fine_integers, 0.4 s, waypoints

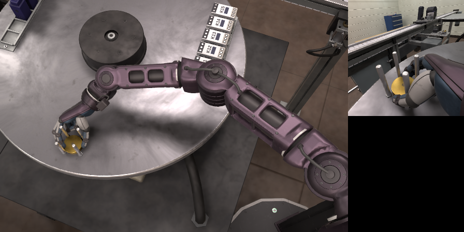R 537 -514 15, 34 65 -68, 90 -42 5, 40, tips 13 12 104, 19 61 105, 5 68 105, -9 36 47, -18 35 42. Camera 419 -124 892, -16 -37 -91, -92 39 0
53726,-51437,1516,-21540,-14054,-9831,3996,1289,1176,10440,1929,6100,10514,509,6765,10499,-882,3596,4686,-1848,3476,4242

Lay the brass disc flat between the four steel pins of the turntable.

53740,-51424,1518,-21539,-14068,-9840,5680,1284,199,10444,1933,7520,10516,509,7815,10508,-882,3496,4886,-1848,3376,4442
